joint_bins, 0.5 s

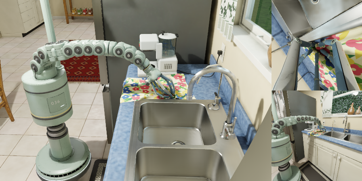R joints -18 26 -11 4 1 15 -103, 719 479 952, 53 39 -75, -75 63 -20, 31, tips 0 -21 192, 19 -6 191, 12 16 191, -14 19 192, -21 -7 192. Torso joints 112. Camera 1551 -505 1707, -66 56 -49, 66 75 -2

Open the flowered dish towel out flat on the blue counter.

129 126 127 131 130 125 128 17 128 135 128 123 129 129 124 123 128 132 123 128 135 130 128 128
